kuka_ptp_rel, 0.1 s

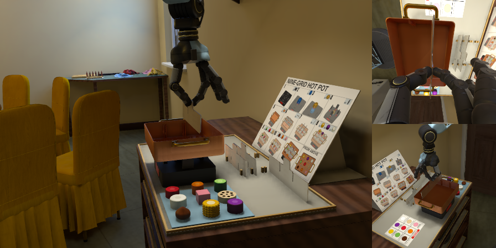R joints 39 48 56 101 -48 57 50, 737 -8 244, 3 -1 -100, 97 -23 3, 0, tips 0 -16 175, 30 95 176, 0 4 177, -30 96 176. Torso joints 586. Camera 254 -1009 424, 40 89 -23, 90 -42 -4

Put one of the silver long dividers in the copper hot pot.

PTP_REL {A1 0.23, A2 -0.01, A3 0.02, A4 0.38, A5 -0.23, A6 -0.81, A7 0.18}
